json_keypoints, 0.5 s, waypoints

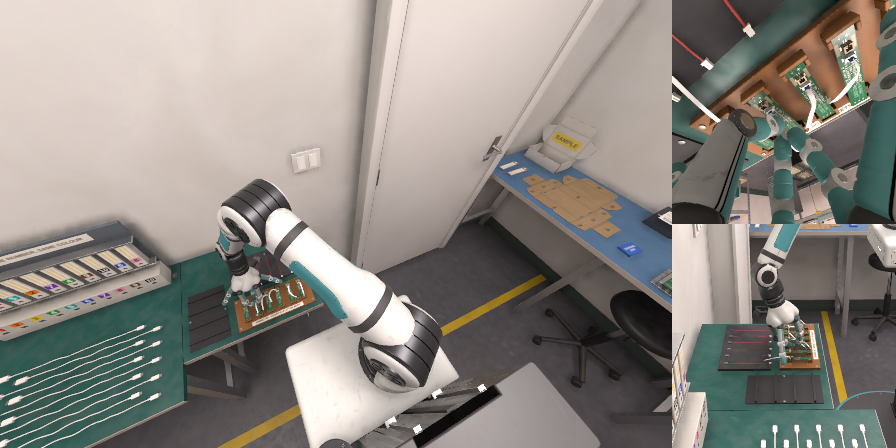R 450 302 852, -37 0 -93, -93 -1 37, 7, tips 0 -13 146, 108 -35 133, 7 8 148, -8 8 148, -108 -35 133. Base. Camera 13 158 1731, 58 -26 -77, -40 -92 0
{"arm": {"points": [494.4, 302.4, 963.5, 462.9, 302.1, 846.9, 437.6, 301.9, 856.9], "thumb": [0.0, -12.7, 145.9], "index": [107.7, -35.2, 133.5], "middle": [6.9, 8.0, 148.1], "ring": [-7.8, 8.5, 147.9], "little": [-108.0, -34.9, 133.5]}, "base": [0.0, 0.0, 0.000]}

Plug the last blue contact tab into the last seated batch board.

{"arm": {"points": [490.4, 303.1, 965.2, 470.6, 303.2, 844.7, 428.1, 302.9, 860.1], "thumb": [0.0, -21.9, 146.5], "index": [112.6, -36.3, 129.5], "middle": [12.5, 17.7, 146.2], "ring": [-12.7, 17.7, 146.2], "little": [-112.9, -36.9, 129.2]}, "base": [0.0, -0.2, 0.000]}
